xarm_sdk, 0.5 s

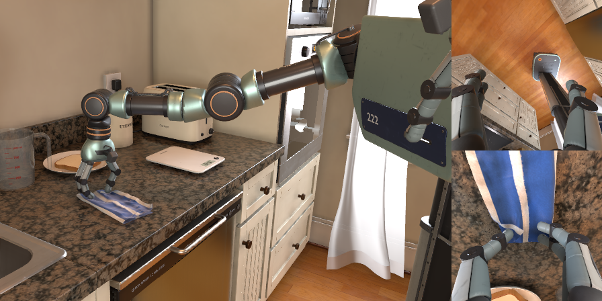R 649 -472 928, 6 0 -100, 86 51 5, 39, tips 0 -31 145, 12 25 146, -12 26 146. L 314 327 1293, 0 0 -100, 0 -100 0, 126, tips 0 75 145, 12 -74 147, -12 -74 147. Camera 638 617 1404, -28 -91 -32, -96 28 5
right.set_servo_cartesian([649.3, -471.8, 928.3, 177.2, 1.5, 120.4])
right.set_gripper_position(265)
right.move_thumb(0.0, -31.0, 145.0)
right.move_index(11.5, 25.1, 146.1)
right.move_middle(-11.5, 25.8, 145.9)
left.set_servo_cartesian([313.8, 326.8, 1292.7, 180.0, 0.1, -0.1])
left.set_gripper_position(850)
left.move_thumb(0.0, 75.2, 145.4)
left.move_index(11.5, -74.1, 146.5)
left.move_middle(-11.5, -74.1, 146.5)

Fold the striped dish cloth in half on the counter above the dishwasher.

right.set_servo_cartesian([645.0, -483.9, 933.8, 173.4, 5.2, 119.7])
right.set_gripper_position(217)
right.move_thumb(0.0, -25.4, 145.1)
right.move_index(11.5, 24.3, 146.5)
right.move_middle(-11.5, 23.9, 146.6)
left.set_servo_cartesian([314.2, 326.2, 1292.8, 180.0, 0.1, -0.1])
